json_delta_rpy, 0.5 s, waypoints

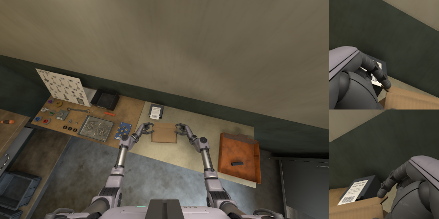R 392 -96 140, 18 87 -45, 98 -19 4, 19, tips 15 23 124, 23 70 126, 5 44 74, -11 40 66, -27 37 59. L 398 98 139, 14 -88 -45, -99 -13 -4, 19, tips 15 -23 124, 23 -70 126, 5 -43 74, -11 -40 66, -27 -38 60. Base. Head 0 69. Camera 216 0 1018, 36 0 -93, 0 -100 0

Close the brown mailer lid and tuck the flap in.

{"right": {"position": {"x": 0.5, "y": 0.1, "z": -1.3}, "grip": 0.17, "thumb": {"thumb_x": -0.7, "thumb_y": 2.8, "thumb_z": 0.1}, "index": {"index_x": -0.3, "index_y": 0.5, "index_z": 0.2}, "middle": {"middle_x": 0.0, "middle_y": 0.0, "middle_z": 0.1}, "ring": {"ring_x": 0.0, "ring_y": 0.0, "ring_z": 0.1}, "little": {"little_x": 0.0, "little_y": 0.0, "little_z": 0.1}}, "left": {"grip": 0.19, "thumb": {"thumb_x": 0.3, "thumb_y": -0.5, "thumb_z": -0.1}, "index": {"index_x": -0.1, "index_y": 0.0, "index_z": 0.0}, "middle": {"middle_x": 0.0, "middle_y": -0.1, "middle_z": 0.1}, "ring": {"ring_x": 0.0, "ring_y": -0.1, "ring_z": 0.2}, "little": {"little_x": 0.0, "little_y": 0.0, "little_z": 0.1}}, "base": {"forward": -0.1, "left": 0.1, "turn_left": 0.0}}
